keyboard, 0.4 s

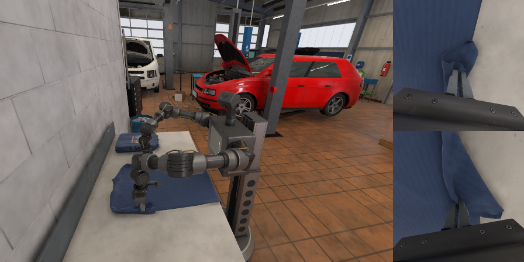R -329 786 1136, 0 100 1, -22 -1 98, 6. L -251 781 727, 0 100 0, 16 0 -99, 6. Base. Camera 805, 2 40 91, 100 -4 0

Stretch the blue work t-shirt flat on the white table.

R> a2 w4 L> a1 w4
